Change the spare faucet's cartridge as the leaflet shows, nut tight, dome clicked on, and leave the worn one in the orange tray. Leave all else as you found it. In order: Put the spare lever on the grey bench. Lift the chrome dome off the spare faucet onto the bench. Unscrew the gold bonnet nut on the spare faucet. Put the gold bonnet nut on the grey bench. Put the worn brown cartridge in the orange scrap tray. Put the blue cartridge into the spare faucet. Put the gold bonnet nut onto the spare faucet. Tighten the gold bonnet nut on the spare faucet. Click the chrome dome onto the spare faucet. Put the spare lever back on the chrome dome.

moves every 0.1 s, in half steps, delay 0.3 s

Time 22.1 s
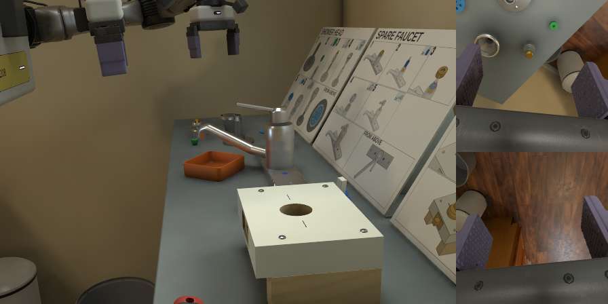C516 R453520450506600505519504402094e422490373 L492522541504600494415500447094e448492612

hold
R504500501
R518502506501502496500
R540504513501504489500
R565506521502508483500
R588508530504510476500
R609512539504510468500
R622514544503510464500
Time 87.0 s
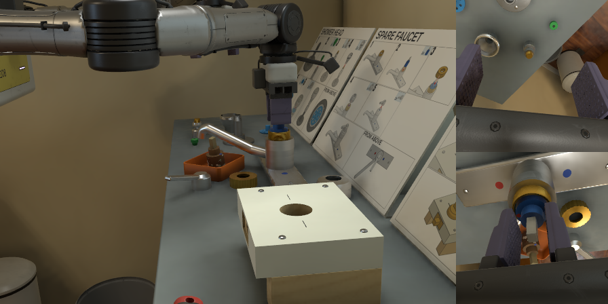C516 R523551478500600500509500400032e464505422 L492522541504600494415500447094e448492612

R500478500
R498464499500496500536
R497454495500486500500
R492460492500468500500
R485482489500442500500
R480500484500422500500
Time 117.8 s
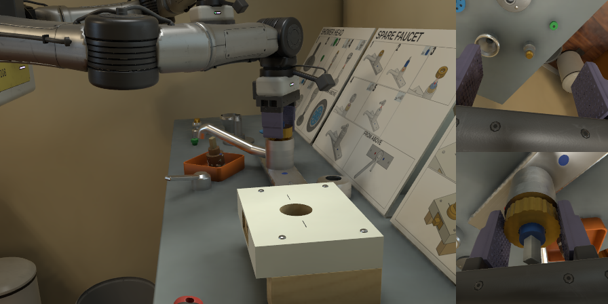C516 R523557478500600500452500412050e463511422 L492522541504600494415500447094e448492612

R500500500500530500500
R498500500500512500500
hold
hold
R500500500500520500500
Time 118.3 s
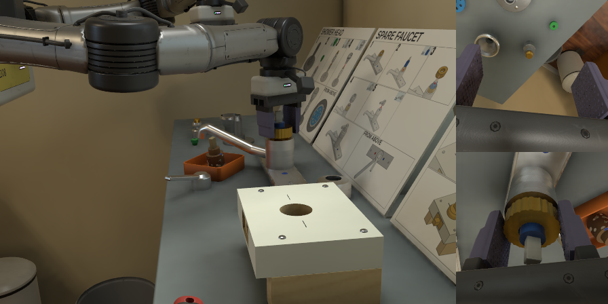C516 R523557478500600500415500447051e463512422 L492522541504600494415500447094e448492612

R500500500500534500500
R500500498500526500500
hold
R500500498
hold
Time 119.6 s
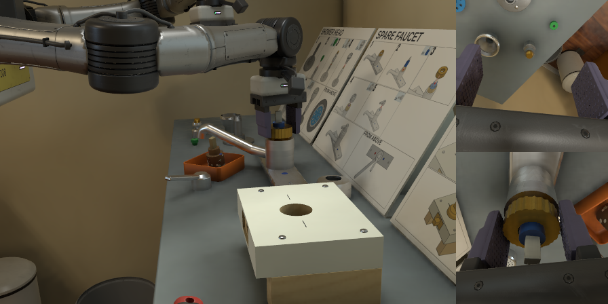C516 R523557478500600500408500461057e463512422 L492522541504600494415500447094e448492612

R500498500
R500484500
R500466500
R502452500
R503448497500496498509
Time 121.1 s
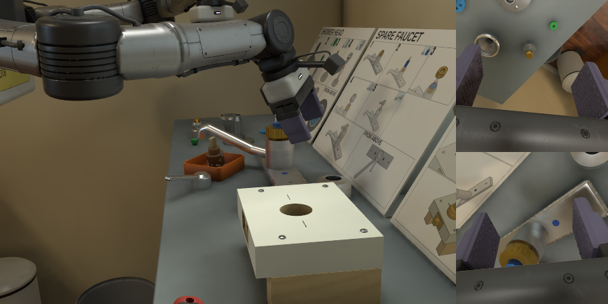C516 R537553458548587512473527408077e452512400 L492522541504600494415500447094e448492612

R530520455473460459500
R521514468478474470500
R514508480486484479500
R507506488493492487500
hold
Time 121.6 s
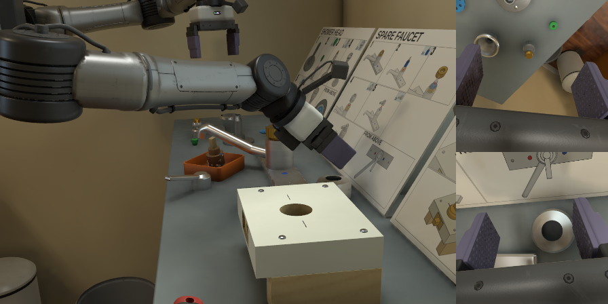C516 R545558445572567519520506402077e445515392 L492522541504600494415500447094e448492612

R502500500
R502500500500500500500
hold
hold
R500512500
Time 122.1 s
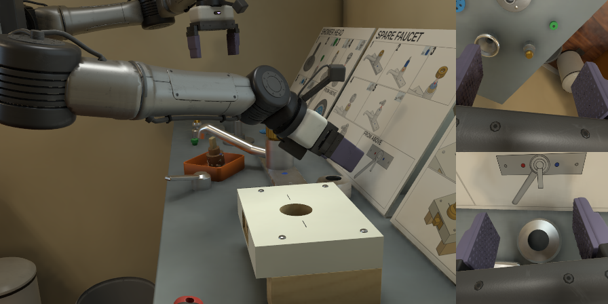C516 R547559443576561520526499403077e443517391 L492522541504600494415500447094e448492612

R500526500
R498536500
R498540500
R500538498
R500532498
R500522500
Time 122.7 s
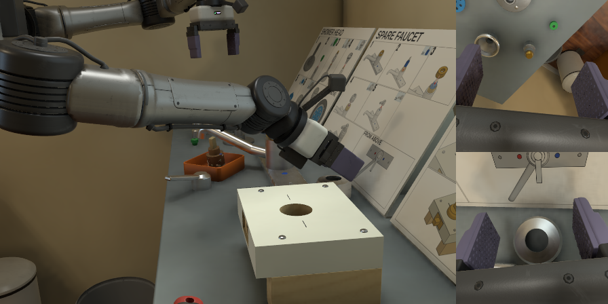C516 R547564443576561520526499403077e443519391 L492522541504600494415500447094e448492612

R500514502
hold
hold
R500500498500500500460
R500500498500500500460
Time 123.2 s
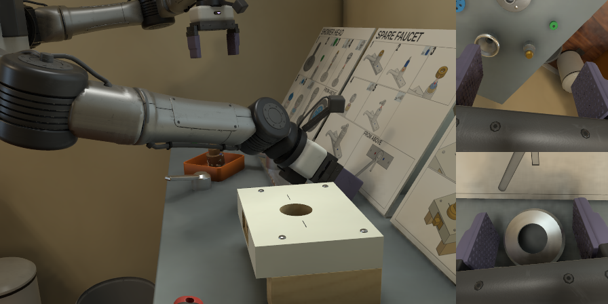C516 R547572443576561520526499403077e443523393 L492522541504600494415500447094e448492612

R500500500500500500460
hold
R500500500500500500460
R500500500500500500460
R500500500500500500490
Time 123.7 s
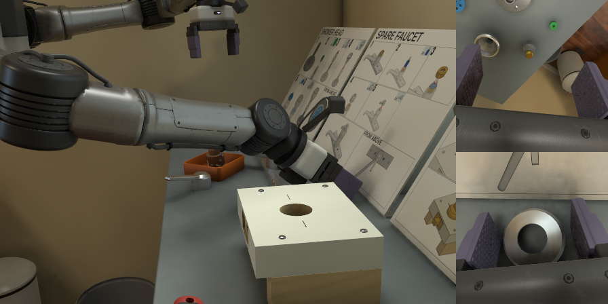C516 R547572443576561520526499403069e443523393 L492522541504600494415500447094e448492612

R500500500500500500490
R500500500500500500490
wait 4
R500484500
R499464502e502474493
R493442512500498500500
R486426528500496500500
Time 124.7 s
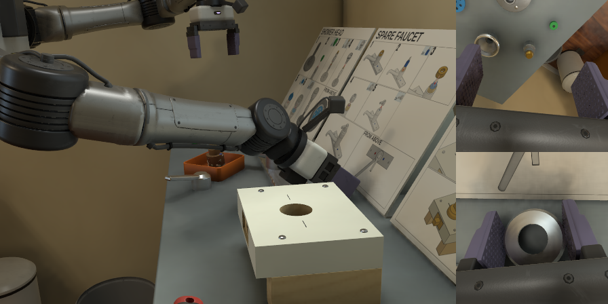C516 R547572443576561520526499403058e443523393 L492522541504600494415500447094e448492612

R475424548500494500500
R467430566500492502500
R461434576500490500500
R460438578500490500500e513476509
R461438576500492500500e516474513
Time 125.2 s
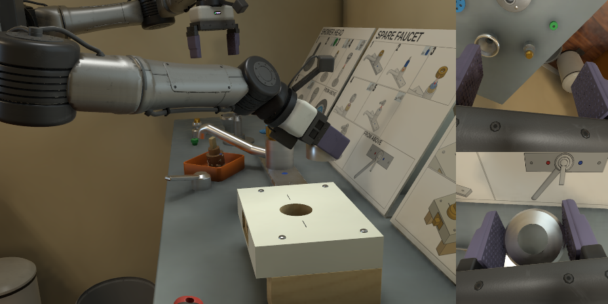C516 R541552453575562523530499405058e444515390 L492522541504600494415500447094e448492612

R461442576500490500500e519478518
R461458574500490500500e516484517
R465478566500492500500
R478512543
R491538521500498502500
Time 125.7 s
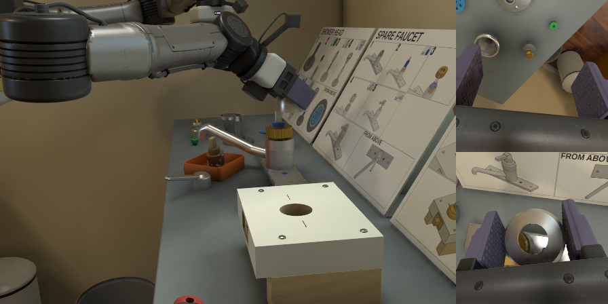C516 R530537474573561530538499408058e448509394 L492523541504600494415500447094e448492612

R497548505
R500542500
R500532500
R500520500
hold
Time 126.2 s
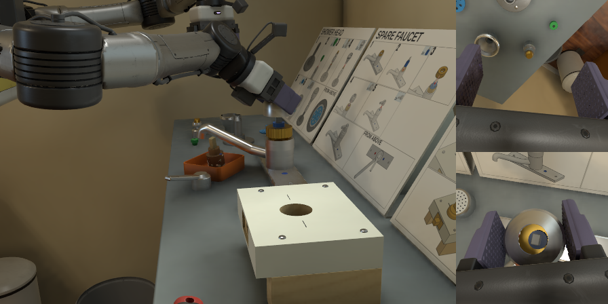C516 R527544480572562531540499409058e449513397 L492522541504600494415500447094e448492612

R500502500
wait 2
R500502500
R502506500
R502510500
R500510500
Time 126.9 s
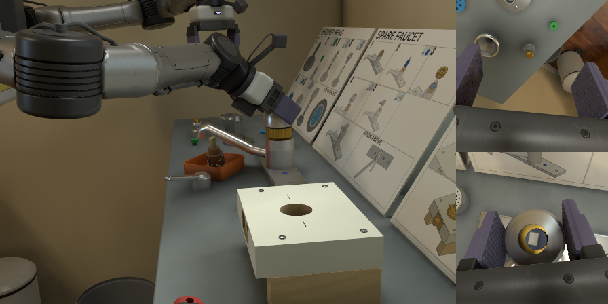C516 R527548480572562531540499409058e449516397 L492522541504600494415500447094e448492612

R500510500
R500510500
R500510500
R500510500
R500512500
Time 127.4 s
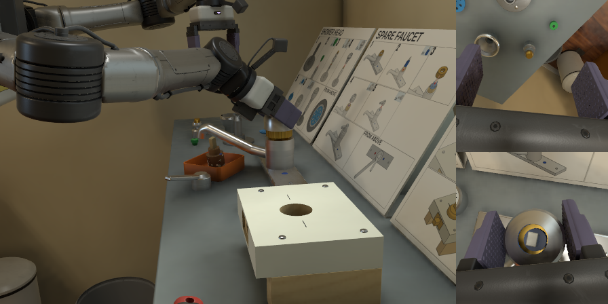C516 R527550480572562531540499409058e449517397 L492522541504600494415500447094e448492612

R500510500
R500510500e500496498
R500510500
R500510498
R500510500
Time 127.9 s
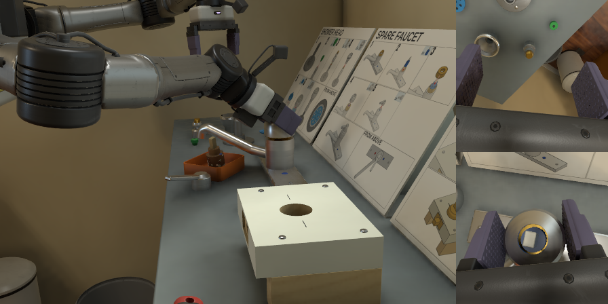C516 R527553480572562531540499409058e449518397 L492522541504600494415500447094e448492612

R498514500500500500500
R498518500
R498520499
hold
hold
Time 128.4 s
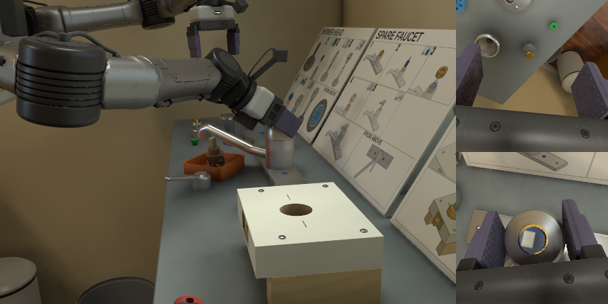C516 R527554480573561532541499409058e448518397 L492522541504600494415500447094e448492612

R500510500
R500502500499500502519
hold
R500500500
hold
hold
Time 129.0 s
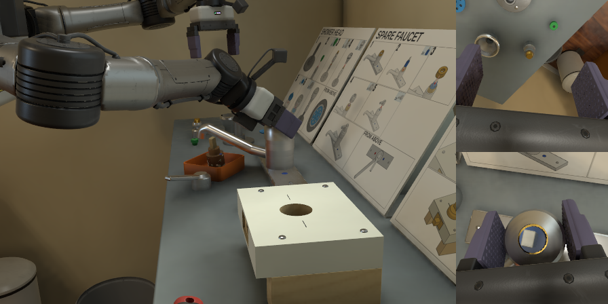C516 R527554480572561532541499409058e449518397 L492523541504600494415500447094e448492612

hold
R500498500
R500484500
R500468500
R500456500
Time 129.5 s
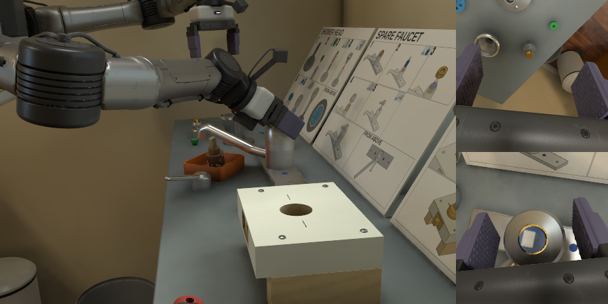C516 R527554480572562531541499409077e449518397 L492522541504600494415500447094e448492612

R498452499500500500473
R486454493500496500500
R471468484500490500500
R450496471499484502500e464484455
R429520462499480504500e449488443
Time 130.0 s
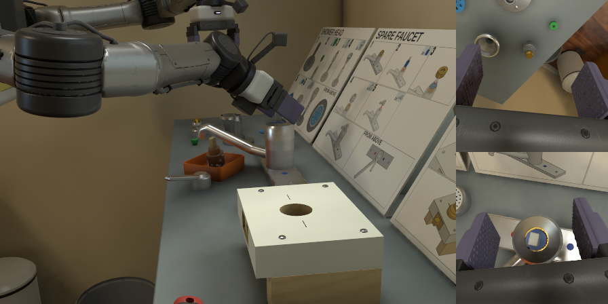C516 R527544479572562532541499409077e448513395 L492522541504600494415500447094e448492612

R417532457497478505500e437496437
R415536455497476503500e431496439
R415536457499474502500
R415534457497474505500
R417532457497476505500
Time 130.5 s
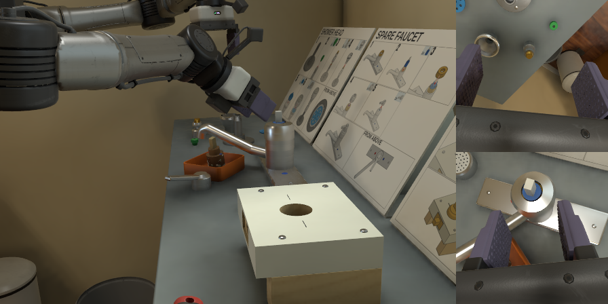C516 R510546470564564542556498417050e434511380 L492522541504600494415500447094e448492612

R426530461499478504500
R443524469499482502500
R460518479499488502500
R474512488499492502500
R486508493
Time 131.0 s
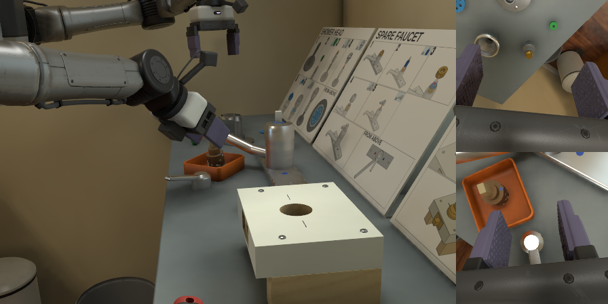C516 R490554460553566553572499430050e418509370 L492522541504600494415500447094e448492612

R495504497500498500500
R498500499
hold
hold
R497510497500500500488
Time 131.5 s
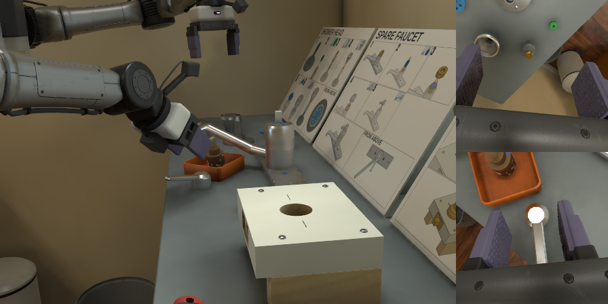C516 R483557456548567556576499435050e412508367 L492522541504600494415500447094e448492612

R494522491
R493534489
R494538493
R497536497
R498530499
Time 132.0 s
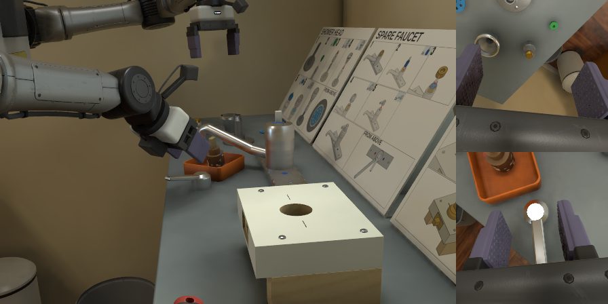C516 R482560455548567556576499435049e411509367 L492522541504600494415500447094e448492612

R500520500
R500512500
R500506500
hold
hold
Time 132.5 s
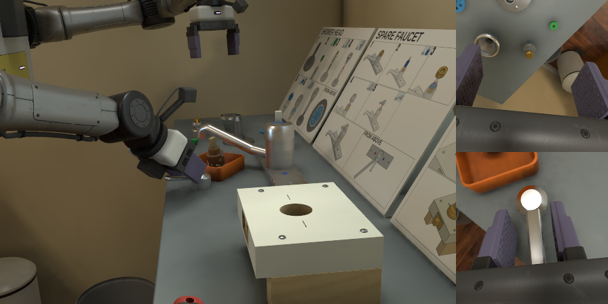C516 R481568454548567556576499435038e411512367 L492522541504600494415500447094e448492612

R500500500500500500462
hold
hold
hold
hold
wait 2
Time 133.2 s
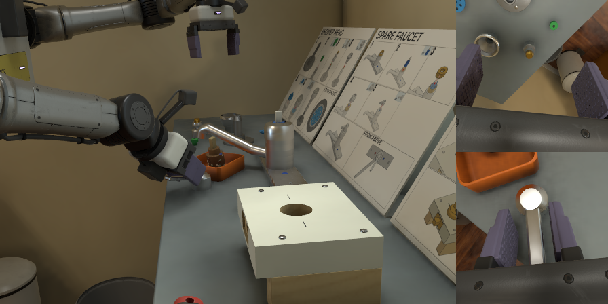C516 R481568454548567556576499435030e411512367 L492522541504600494415500447094e448492612

hold
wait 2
R502484500
R504464501e500482498
R514442507500506500500e506480500
R527428516500516500500e521486509
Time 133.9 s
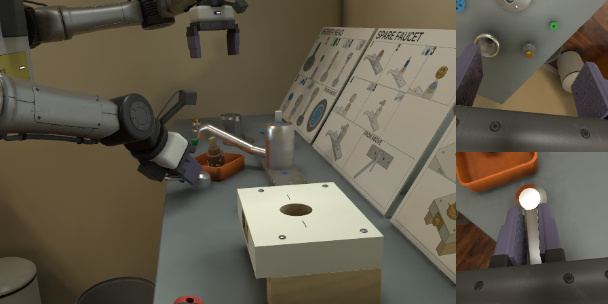C516 R481568454548567556576499435016e411512367 L492522541504600494415500447094e448492612

R545428532500528500500
R562436542500538500500
R571442546500544500500
R573442546501546498500
R573444546501546498500e591494566
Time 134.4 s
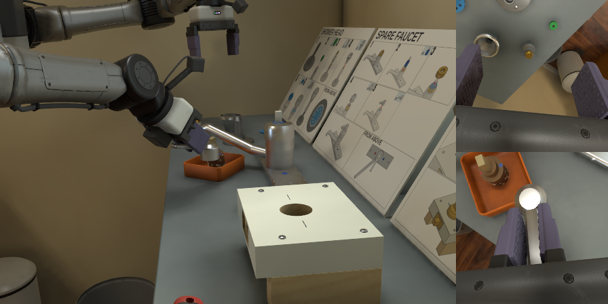C516 R487553458554568550568499427016e416508369 L492522541504600494415500447094e448492612

R571446546500544500500
R568450543500542500500
R562458540500538500500
R545482530500528498500
R525510517500518498500
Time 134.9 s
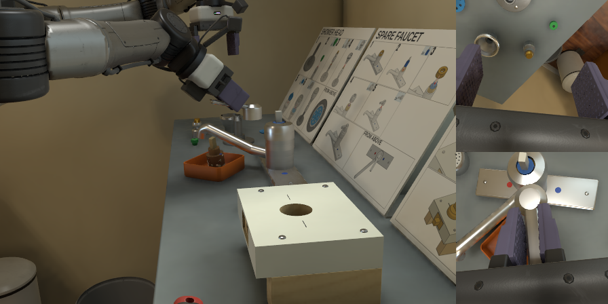C516 R509537472570568521529499404016e444507390 L492522541504600494415500447094e448492612

R510520506500508500500
R502516501
R500510500
hold
hold
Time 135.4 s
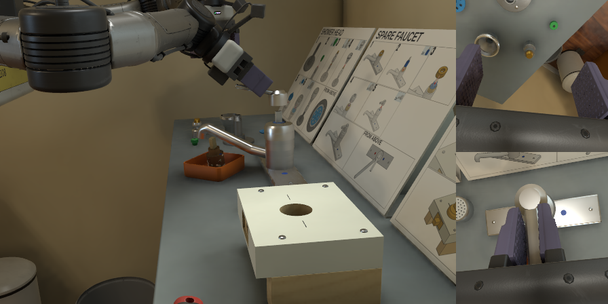C516 R517535477573568506510499400016e452509399 L492522541504600494415500447094e448492612

hold
R500500500
R502504500
R501510498
R500512498
R500510500
R500508500
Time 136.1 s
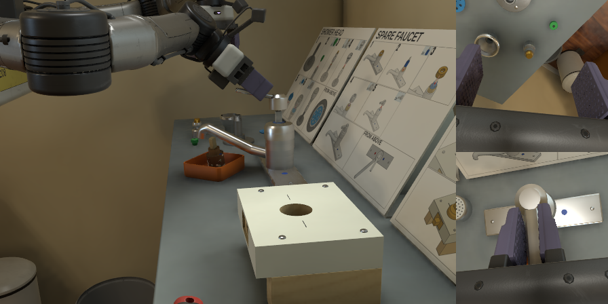C516 R517537477573568507510499400016e451510399 L492522541504600494415500447094e448492612

R500510500e500498500
R500510500
R500510500
R500510500
R500510500
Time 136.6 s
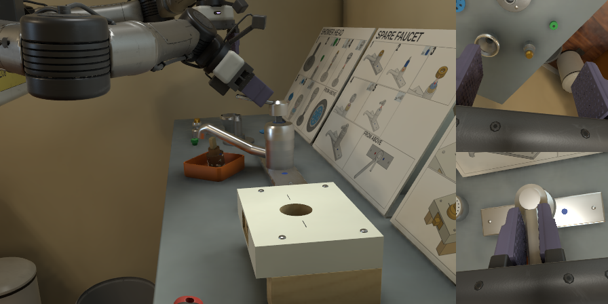C516 R517540477573568507510499400016e451510399 L492522541504600494415500447094e448492612

R500510500
R500506500
hold
hold
R500502500500500500523
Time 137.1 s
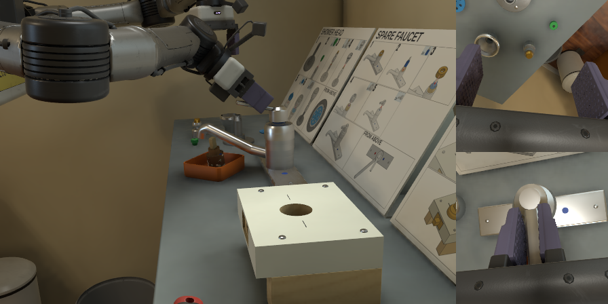C516 R517543477573568507510499400016e451511399 L492522541504600494415500447094e448492612

hold
hold
hold
hold
hold
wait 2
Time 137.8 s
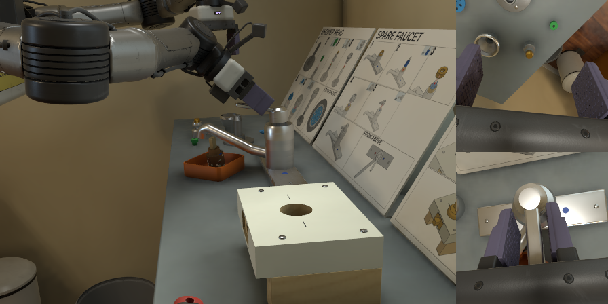C516 R517543477573568507510499400034e451512399 L492522541504600494415500447094e448492612

R500490500
R500474500
R498456499
R489440499
R470438497
R443450496e486470479
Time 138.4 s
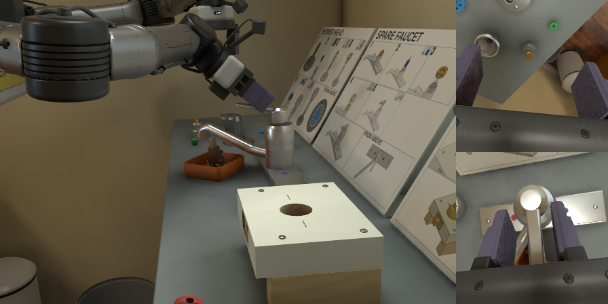C516 R517540477573568507510499400039e451511399 L492522541504600494415500447094e448492612

R431464495e484476477
R441476494e488484484
R460488496
R475492498
R488494501
